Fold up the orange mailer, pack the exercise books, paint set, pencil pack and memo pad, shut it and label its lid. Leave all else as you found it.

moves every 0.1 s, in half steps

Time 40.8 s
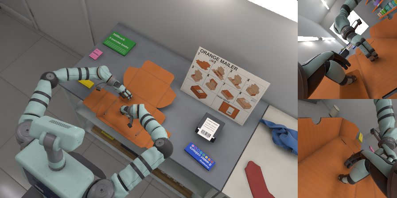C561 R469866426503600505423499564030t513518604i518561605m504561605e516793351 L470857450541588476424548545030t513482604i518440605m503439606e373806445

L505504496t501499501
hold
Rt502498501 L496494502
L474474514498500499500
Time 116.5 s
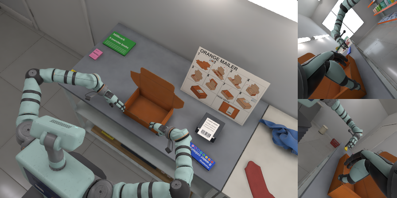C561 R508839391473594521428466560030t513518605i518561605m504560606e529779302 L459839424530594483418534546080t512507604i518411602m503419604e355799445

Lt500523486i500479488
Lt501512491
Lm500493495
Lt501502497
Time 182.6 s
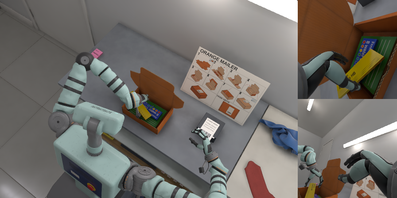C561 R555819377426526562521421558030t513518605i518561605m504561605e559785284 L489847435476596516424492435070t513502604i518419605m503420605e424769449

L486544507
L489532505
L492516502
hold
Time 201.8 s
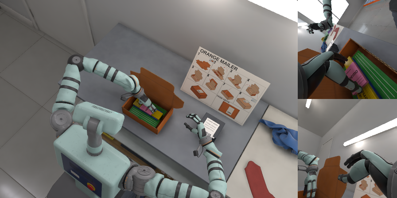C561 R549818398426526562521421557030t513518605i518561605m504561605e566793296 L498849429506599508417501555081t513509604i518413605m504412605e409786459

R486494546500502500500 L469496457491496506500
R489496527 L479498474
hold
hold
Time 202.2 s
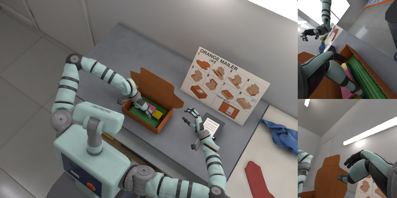C561 R547818404427526563521421557030t513518605i518561605m504561605e567795300 L493849423503600504416500554081t513512603i518410604m504410605e407785459

hold
L498504499t499497501i500503501m500503500
L498512499t499492502i500508502m500509500
L497516498t499488501i500511501m500512500
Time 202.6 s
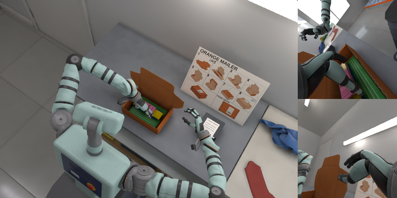C561 R547818404427526563521421557030t513518605i518561605m504561605e567795300 L494851423503600504416500554081t513509604i518413605m504413605e408786459

L497516498t500490501i500510501m500512500
L498514499t500489500i500511500m500512500e510506499
L497514501t500489500i500512500m500512500
L496514499t500489500i500511500m500512500
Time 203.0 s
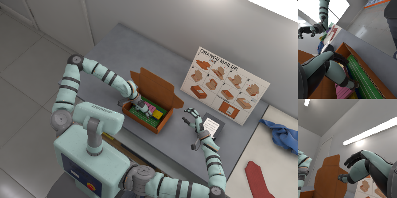C561 R547818404427526563521421557030t513518605i518561605m504561605e567795300 L494855423503600504416500554055t513495605i518428606m504428605e409787459

L497514498t500489500i500511500m500511500
L498514499t500490500i500505500m500505500
L498514499t500497500i500505500m500504500
L497514498t500497500
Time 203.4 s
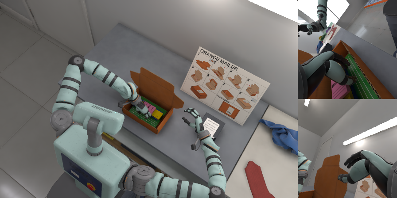C561 R547818404427526563521421557030t513518605i518561605m504561605e567795300 L494858423503600504416500554034t513484605i518437606m504438605e410789460

L496514499i500503500
L497514501t501490498i500508498m500504499
L498514499t500498500i500501500m499500500
L497514498
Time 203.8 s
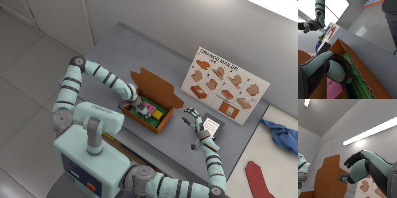C561 R547818404427526563521421557030t513518605i518561605m504561605e567795300 L494862423503600504416500554024t513479604i518443605m504441605e410792460

L498512499i500496501
L497516501t500503500m500499500
L497522501
Lt500504501i500495501
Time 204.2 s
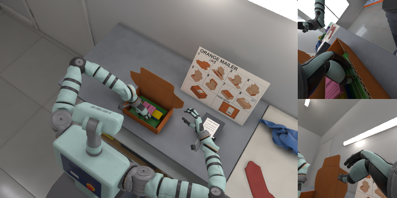C561 R547818404427526563521421557030t513518605i518561605m504561605e567795300 L494863423504600504416501554027t512480604i517443605m503439605e411792460

L496522502i501494501
Li501493501
Lt501504501i501492501
R498494506499500502500
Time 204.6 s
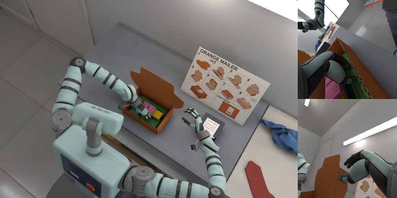C561 R547818404427526563521421557030t513518605i518561605m504561605e567796300 L494863423503600505416500554027t512480604i517442604m503439605e411792460

R494488523494502513500 Lt501505501i501492501
R492480540489504527500 Li501491502
R491478549488504533500 Lt501506502
R490478551488504533500 Li501490502
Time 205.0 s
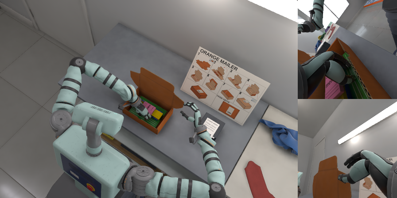C561 R546814413424516563537431563030t513518605i518561605m504561605e569797305 L494863423503600504416500554027t512480604i518442605m503439605e411792460

R488476550489504531500 Lt501507502
R488476550489506531500 Li501489502
R490476551488506533500e505502532
R488478547489506531500e504502534 Lt501508501i501489502
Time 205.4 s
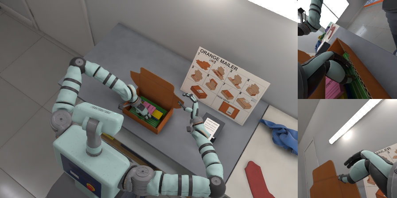C561 R543809424423503564554449567030t513518605i518561605m504561605e570799312 L494863423503600504416500554027t513480604i518442605m503439605e411792460

R476486539493504517500 Lt501509501i501488501
R466494533
R462496528499500502500 Lt501510501i501487501
R462498528
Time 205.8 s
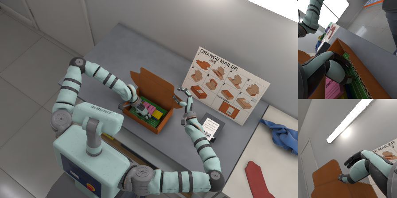C561 R536808431424500565557453567030t513518605i518561605m504561605e570801319 L494863423503600504416500554028t512480604i518440605m503439605e411792460

R462498528
R464498524501502498500 Lt501511501i501488501
R476500515511502491500
R491502503522502481500 Li500488501
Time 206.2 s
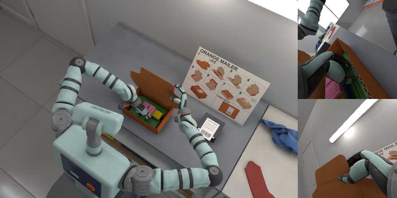C561 R530808435425500566555446563030t513518605i518561605m504561605e570805325 L494863423504600504416501554028t512480604i518440605m503439605e411792460

R497502498526502476500 Lt502512502i500488502
R497502498526502476500
R496502499526502476500e497514515
R496502499526500476500 Lt502512501i501487501
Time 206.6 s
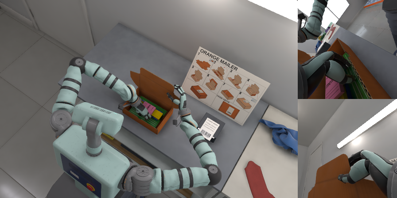C561 R529809434426501567544425550030t513518605i518561605m504561605e570809327 L494863423504600504416501554028t512480605i518440606m503439605e411792460

R497502501526500476500 Lt502513501
R497502501526502476500
R497500498525502478500
R495500497525502478500 Lt502514500
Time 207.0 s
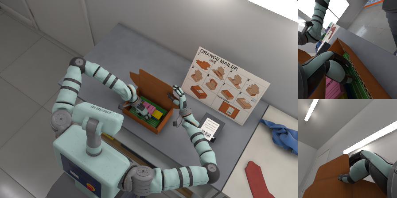C561 R528810434427501568529410533030t513518605i518561605m504561605e569813330 L494863423504600504416501554029t513481605i518439606m503439605e411792460

R495500497526504476500
R497498498526504476500
R495496497526504476500
R496496495526504476500t498501499 Lt501506500i500494500
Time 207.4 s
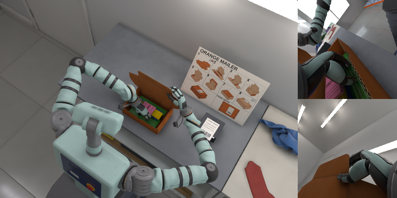C561 R528810432429500570513402513031t516517605i517561605m504561605e569816332 L494863423504600504416501554034t513486604i518439606m503439605e410793460

R496496495524504475500t496501499 Lt500495500i500503500m500502500
R496496495524504475500i501500500 Lt501487498i500508498m500504499
R496496495524504475500t493502499 Lt501479496i499513497m500506498
R498496496525504473500i501500500e499496512 Lt502478495i499514497
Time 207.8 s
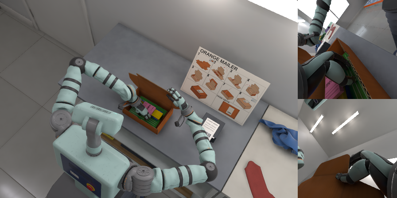C561 R527809431431500572494400495032t520516604i517560605m504561605e568817333 L493863423503600505416500554025t512482604i517446604m503444604e410792460

R498498496525504473500t493506499i501497500m500499500 Lt502481496i500510498
R498500496523506472500t493511498i501494499m500497499 Lt500501501i501490502m500495502
R499500494525506471500t494515497i501492498m500496499
R499500494525506471500 Lt501503502
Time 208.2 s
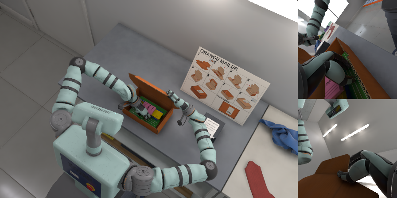C561 R527809430433500574474406477019t521525603i517555604m504558604e568816334 L493863423502600505416499554026t512482604i518446604m503442604e411792460

R497502498523506472500t493505499i501498499m500499500 Li500491502m500496501
R497504498523504472500t493499501i501501501m500501501 Li500491502
R498504496525504471500t493496502i501502501 Li500491502m500497501
R499506497525504471500t493494502i501503501m500502501 Lt501500501i500491502m500497501
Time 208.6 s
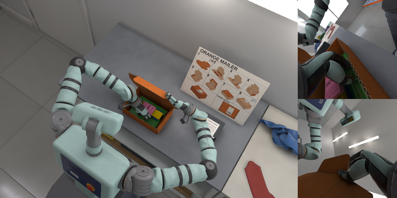C561 R526810428436500577455419463017t520527603i517556604m504558605e568816334 L493863423503600505416499554029t512482604i518443604m503440605e411792460

R499506497523504472500t493494501 Li500490502
R498508496522504471500i501503501 Li500490502
R501512496522506471500t493493501m500501500 Li500489501
R502516497522504471500i501503500e502490501 Lt502501501
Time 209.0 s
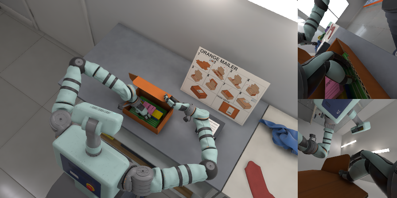C561 R525812427439500579439437452019t517527603i517558605m504560605e568815334 L493863423503600505416500554030t512482605i517441605m503438605e411792460

R501524498517502478500i501502500e499496504 Li501489501m501499500
R502530501509502487500t496492501 Li501490501
R502524501503500492500t497495501i501497500m500497500 Li501492502
Rt498495501 Lm500501500
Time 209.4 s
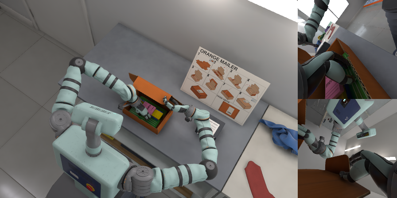C561 R525816427439500580433446449021t514526603i516560605m504559605e568815334 L493863423503600505416500554032t512482605i518439605m504438605e411792460

hold
R502502504499500502500
R502494504491498510500 Lt502500500
R504484505483496522500
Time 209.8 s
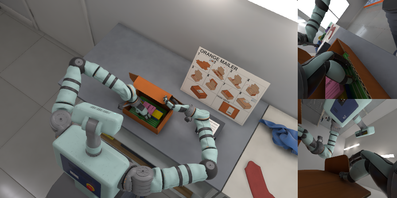C561 R526815427439500579437440451021t514524604i517559605m504557605e568815335 L493863423504600504416501554031t512483605i518439606m504439605e410792460

R507478504479496527500
R510478499478496526500 Lt502499500
R529482486478496526500 Li500492500
R550488473478496526500t499499500
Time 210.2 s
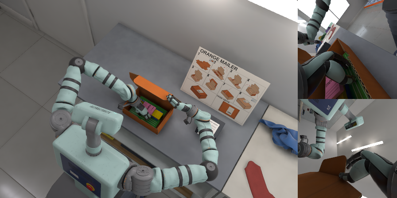C561 R530811426437501577451422461022t514523604i517558605m504557605e569815333 L493863423504600504416501554031t513482605i518438606m504439605e410793460

R554504466473496518500 Li500493500
R551518464467498509500t499497500i500502500m500503500
R545524465464498503500t500496500i500504500m500504500 Li500494501
R540526469467498499500
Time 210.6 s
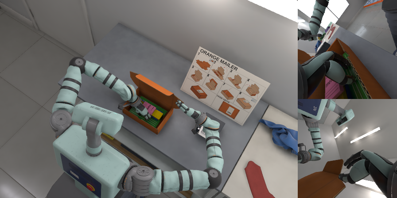C561 R541816417435516574457412481027t513520604i517559605m504560605e570811324 L493863423503600504416500554031t512482604i518438605m504439605e411792460

R539528471467498499500t500498500 Li500494501
R538528472465498498500e502474482
R538526480465498498500e501474488 Li500495501
R535528487466498497500
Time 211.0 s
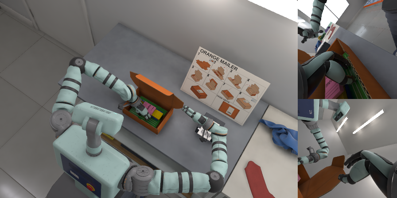C561 R549823412434535567456410504030t513518604i517560605m504561605e570805319 L493863423503600504416500554031t512483604i518438605m504439605e411792460

R531526504467500492500
R525524520466500489500 Lt503498501
R523524527466500489500
R520522531468502490500
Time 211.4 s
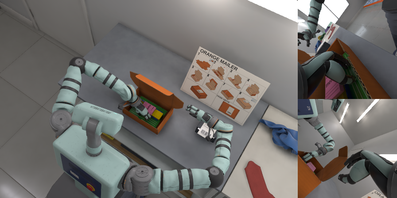C561 R555829415437556555450418526030t513518604i517560605m504561605e570803323 L493863423503600505416500554031t512482605i518438605m504439605e411792460

R522522532466502489500 Lt503498500i500496502
R520522528469500489500
R512512518483500493500
R503502507495502497500 Li500495501
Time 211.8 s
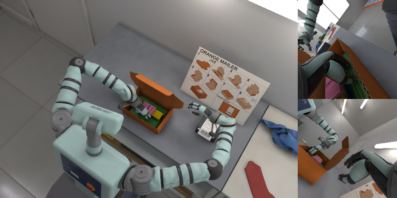C561 R559833420441568544445427540030t513518604i517560605m504561605e570801331 L494863423504600504416501554031t513483605i518440606m504439605e410793460

hold
Lt503497499i500495500
hold
hold
R501502503 Lt503496500
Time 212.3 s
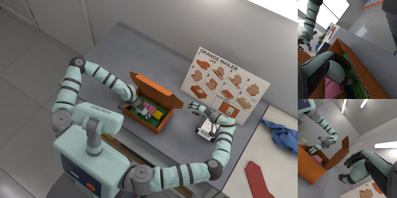C561 R559833420442568544445427541030t513518604i517560605m504561605e570801330 L494863423504600504416501554032t513483604i518439605m504439605e410793460

hold
hold
Lt503496500
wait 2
R482512519497498498500 Lt503495500
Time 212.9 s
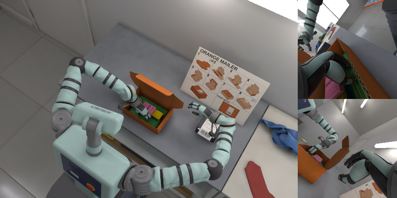C561 R559834420442568544445427541030t513518604i517560605m504561605e570801331 L494863423504600504416501554032t513483604i518439605m504439605e410793460

R465524537496498495500
R454524539496500495500 Li500496501
R448518530 Li500497501
R456510504
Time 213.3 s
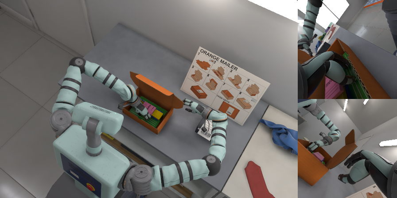C561 R549839428443571542443430542030t513518604i517560605m504561605e569803336 L493863423504600504416501554031t513482604i518438605m504439605e410792460

R468504479
R475502469
R476504467500502500500 Lt503495500
R474504468e504490469 Li500498501
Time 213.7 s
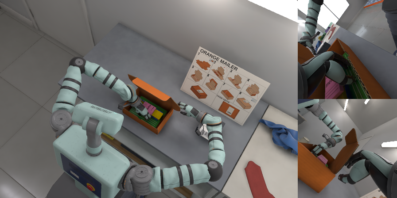C561 R543840422444571543443430543030t513518604i517560605m504561605e570802328 L494863423504600504416501554031t513483604i518439605m504439605e410792460

R472504469e502490472
R467502480499502502500i502501501e501496484 Lt503494500
R461498493
R463492509500502500500
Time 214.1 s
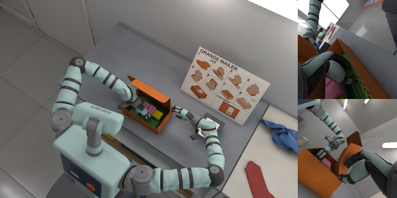C561 R536841418445571544444430544029t513518604i517559605m504561605e570800323 L494863423504600504416501554031t513483605i518439606m504439605e410792460

R467488524500504500500
R475488534500506500500i501503500
R479490539500510500500i500501500
R478492540500518500500m500504501 Lt503493500
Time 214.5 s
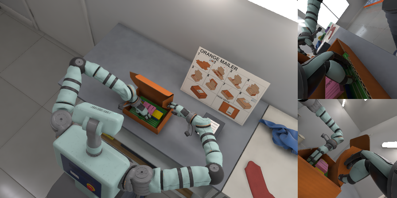C561 R531839424447571547447429547028t513518604i518561606m504557604e570800326 L494863423503600504416501554031t513483605i518439606m504439605e410792460

R479496542501526498500m500505501
R485500540500532500500m500506501
R490502537500532500500m500505501 Lt503494499i500499500
R494502523500520500500
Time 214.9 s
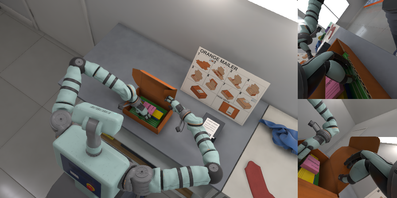C561 R528839432459571557458429557030t513518604i518561606m504560605e570803327 L494863423503600504416501554030t513481605i518438606m504439605e411792460

Rm499504501
Rm499503501 Li500501500
Lt503495499
Rm499503501
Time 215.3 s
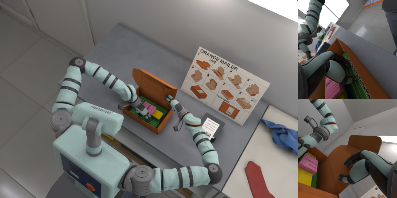C561 R527839433460571559460429559030t513518604i518561606m503561605e570804327 L494863423504600504416501554031t513481604i518437605m504439605e410792460

R499498497500498500500 Li500502501
R492496473500490500500m499503501 Lt503495500
R484494448500482500500m500502501
R487494433500480500500m500501501 Li500502500
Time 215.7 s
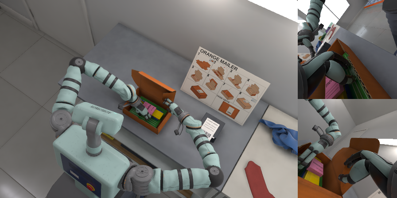C561 R525838425456571555455429555031t513518604i518561606m503563606e570802323 L494863423504600504416502554031t513482605i518438606m504439605e410793460

R494496431500480500500
R501498431500478500500m500499500 Li500503500
R505498436499480502500m500498499 Li500503500
R505498460499488502500
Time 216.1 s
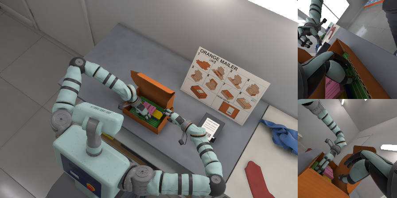C561 R525837411449570549449429548031t513518604i518561606m503562606e570798313 L494863423504600504416501554031t513482605i518438606m504439605e410793460

R502500487m500498499 Lt503496500
Li500503500
hold
Li500504500
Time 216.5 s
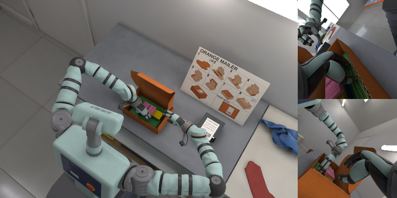C561 R525838410448570548448429547030t513518604i518561606m503561605e570798313 L494863423504600504416501554031t513482605i518438606m504439605e411792460

Lt503496499i500504499
L496516502
L496480502
L493438503500498500500i500505500
L488408504499496497500t499501501i500500501
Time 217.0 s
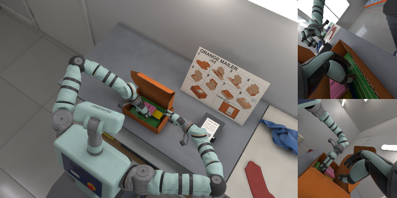C561 R526838410448570548448429548030t513518604i518561606m503561605e570798312 L494857424503600504415501553026t515478604i518442605m504439605e409789460

L477406509497496493500t498503501i500498501
L452432528490494486500t497503501e415490501
R494500501497498498500 L429462548482492480500t498502500e382520500
R479498510489498488500 L416476559480490477500e367536490
